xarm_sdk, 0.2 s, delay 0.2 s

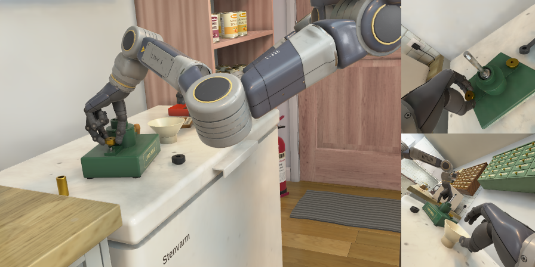R 502 -227 939, 54 62 -57, 38 43 82, 38, tips 15 20 124, 23 73 126, 7 73 126, -10 40 66, -21 39 60. L 621 93 942, 0 0 -100, -99 13 0, 19, tips 15 -29 125, 24 -62 125, 6 -64 125, -10 -43 56, -22 -41 51. Base. Camera 240 1001 1208, 18 -95 -27, -98 -16 -8
right.set_servo_cartesian([501.9, -226.9, 939.1, 125.0, -0.2, 139.0])
right.set_gripper_position(333)
right.move_thumb(14.9, 20.4, 124.2)
right.move_index(23.2, 72.7, 125.5)
right.move_middle(6.6, 73.3, 125.7)
right.move_ring(-9.9, 40.5, 66.0)
right.move_little(-21.5, 39.1, 59.7)
left.set_servo_cartesian([621.3, 93.3, 941.8, -180.0, 0.0, -97.3])
left.set_gripper_position(172)
left.move_thumb(15.4, -28.7, 124.6)
left.move_index(23.7, -62.2, 125.0)
left.move_middle(5.9, -64.1, 125.2)
left.move_ring(-10.1, -43.2, 55.7)
left.move_little(-21.7, -41.3, 51.1)
base.move(0.0, 0.0, 0.0)

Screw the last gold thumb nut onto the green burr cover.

right.move_thumb(14.8, 20.5, 124.2)
right.move_index(23.1, 72.8, 125.6)
right.move_middle(6.4, 74.1, 125.5)
right.move_ring(-9.9, 39.9, 66.2)
right.move_little(-21.3, 39.1, 59.8)
left.set_servo_cartesian([621.5, 93.1, 939.6, -180.1, 0.1, -97.8])
left.set_gripper_position(44)
left.move_thumb(16.3, -40.4, 121.6)
left.move_index(22.9, -57.2, 123.4)
left.move_middle(5.8, -58.1, 123.1)
left.move_ring(-10.2, -43.5, 55.4)
left.move_little(-21.0, -40.5, 51.8)
